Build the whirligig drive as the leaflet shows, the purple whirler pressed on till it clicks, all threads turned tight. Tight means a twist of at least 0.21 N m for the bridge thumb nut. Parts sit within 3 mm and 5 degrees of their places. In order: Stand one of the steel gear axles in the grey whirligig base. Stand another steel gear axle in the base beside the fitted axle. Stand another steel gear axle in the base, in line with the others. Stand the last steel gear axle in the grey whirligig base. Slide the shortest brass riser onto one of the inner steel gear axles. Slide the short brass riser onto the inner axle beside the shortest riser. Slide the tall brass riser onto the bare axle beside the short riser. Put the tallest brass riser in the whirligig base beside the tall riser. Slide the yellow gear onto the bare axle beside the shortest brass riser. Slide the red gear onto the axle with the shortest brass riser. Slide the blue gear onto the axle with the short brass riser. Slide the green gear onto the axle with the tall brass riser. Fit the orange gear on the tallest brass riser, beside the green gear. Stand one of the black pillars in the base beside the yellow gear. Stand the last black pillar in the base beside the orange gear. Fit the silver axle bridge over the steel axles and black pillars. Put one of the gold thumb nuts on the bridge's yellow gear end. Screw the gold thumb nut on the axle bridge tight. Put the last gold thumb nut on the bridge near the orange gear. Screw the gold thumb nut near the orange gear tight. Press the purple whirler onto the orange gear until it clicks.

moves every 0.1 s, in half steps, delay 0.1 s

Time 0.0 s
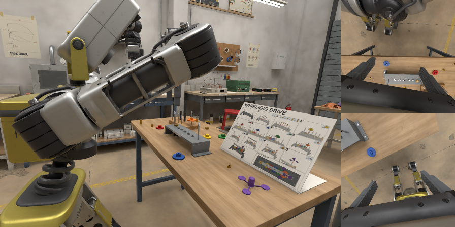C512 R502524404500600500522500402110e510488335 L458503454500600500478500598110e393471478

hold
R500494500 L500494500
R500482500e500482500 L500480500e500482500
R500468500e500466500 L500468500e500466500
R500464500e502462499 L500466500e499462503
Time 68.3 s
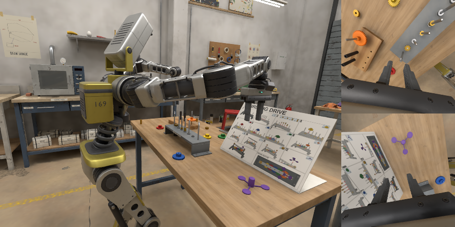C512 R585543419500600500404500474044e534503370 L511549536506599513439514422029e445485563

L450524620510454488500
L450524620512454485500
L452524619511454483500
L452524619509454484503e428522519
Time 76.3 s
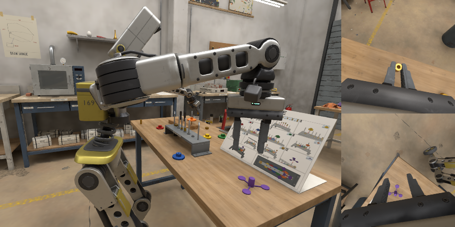C512 R547543345500600500404500527044e478503329 L565577619548579538553509415014e473516575

L504478394503562544500e525472487
L503480384500564542500
L499478379497568539500
L494478377492570537500
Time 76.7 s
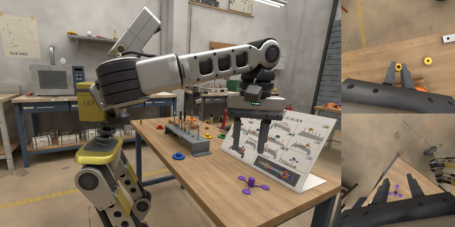C512 R547543345500600500404500527044e478504329 L566571594531593519497521402014e477510572

L486480378488570532500
L482480379487570528500
L476482387484570525500
L473482395480570522500
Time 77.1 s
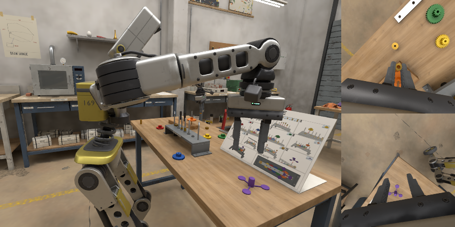C512 R547543345500600500404500527044e478503329 L562566567513599500444507417014e482508569

L467484397477570519500
L462484395474570516500e513494489
L458482394470570511500
L454480391469570507500
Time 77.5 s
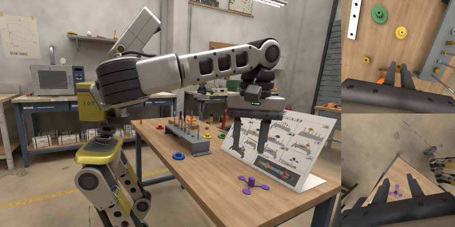C512 R547543345500600500404500527044e478503329 L554563545495598480410487458014e486507566

L450482391465568504500
L451480392461566503500
L452480392458564500500
L455480393456562495500
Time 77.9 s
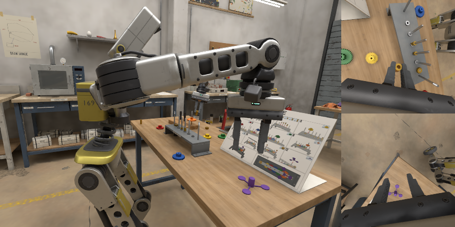C512 R547543345500600500404500527044e478503329 L544558521477589462403480513014e487508565

L456480401457554492500e516512490
L462482414461546493500e515510488
L473486437470532494500
L484492461480520497500
